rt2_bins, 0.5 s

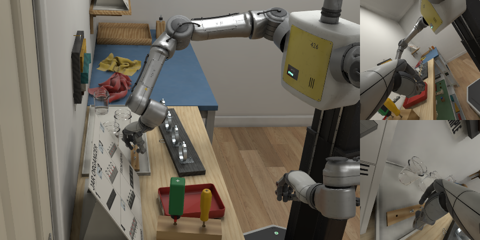R 666 -233 55, -16 -7 -98, 45 -90 0, 9, tips 17 33 122, 18 69 123, 7 47 80, -11 44 71. L 431 372 193, -3 -47 -88, 6 88 -47, 0, tips 19 -53 132, 24 -61 136, 6 -49 132, -11 -55 131. Camera 1207 1177 968, -41 -79 -46, -90 43 6

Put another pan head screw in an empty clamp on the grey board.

0 128 129 118 128 128 128 235 128 128 128 128 128 128 128 128 128 128 128 128 128 128 128 128 128 128 255 128 128 128 128 128 128 128 128 128 128 128 128
